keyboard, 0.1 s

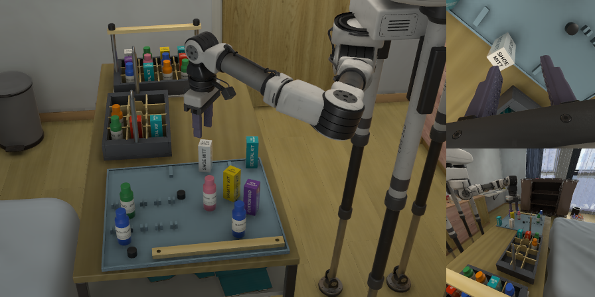R -49 790 1208, -1 100 0, -44 0 -90, 46. Base. Camera 959, 0 58 82, 100 0 0

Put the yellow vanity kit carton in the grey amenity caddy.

> d15 f2 s17 e1
